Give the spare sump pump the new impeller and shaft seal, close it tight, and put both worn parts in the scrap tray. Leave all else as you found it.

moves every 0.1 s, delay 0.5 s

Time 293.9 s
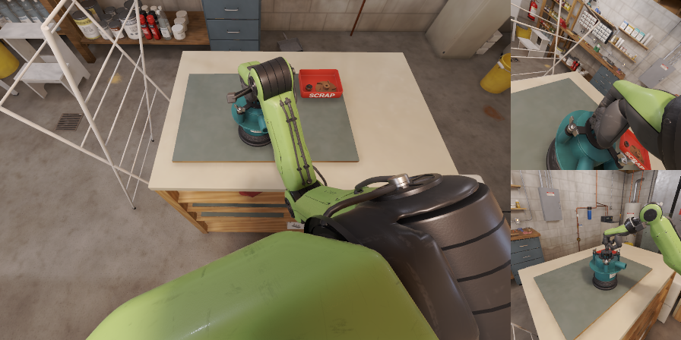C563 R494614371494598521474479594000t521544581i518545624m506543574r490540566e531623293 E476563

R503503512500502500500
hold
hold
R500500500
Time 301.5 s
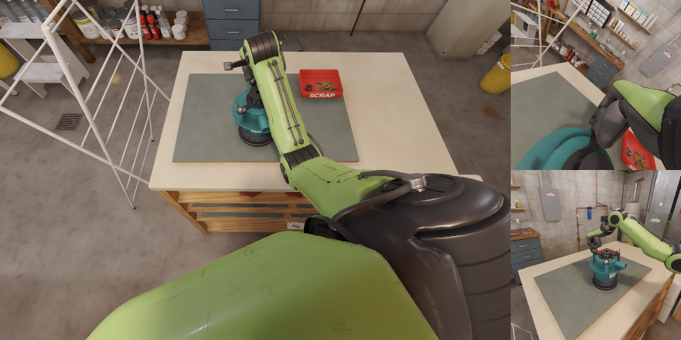C563 R494623398498599513482486597000t521543581i518543623m506543574r490540566e528612309 E476563

R506500484
R500500485500499500500i499503501
R496500489500498499500
R494500492499498500500
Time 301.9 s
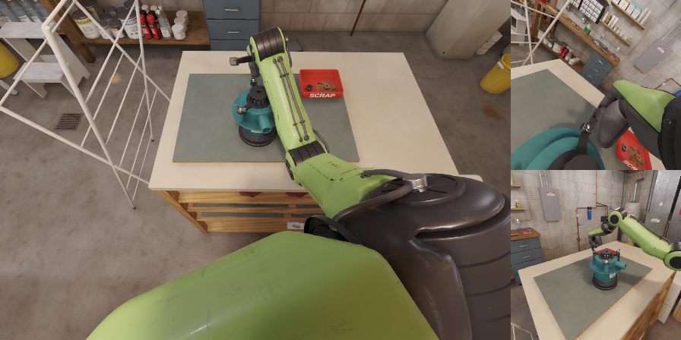C563 R500623400498599514488486598000t521543581i518546624m506543574r490540566e532612310 E476563

R494500494499498500500i500498499
hold
Ri500495499
R496500498i500495499
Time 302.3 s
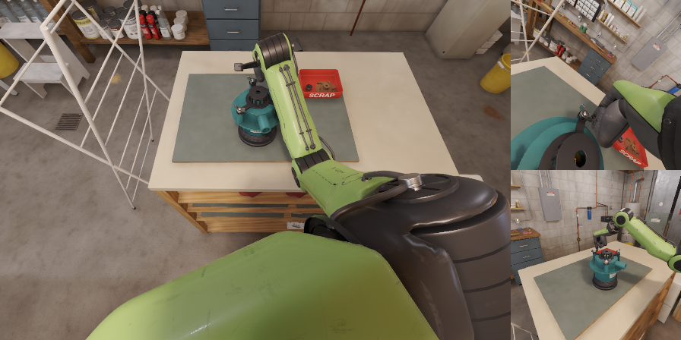C563 R503623395498599514490485598000t521544581i517551625m506543574r490540566e535615306 E476563

R496500498i501494498
R498500501500500500500
R501499506500501500500i501492498
R503494507500502500500i501492498
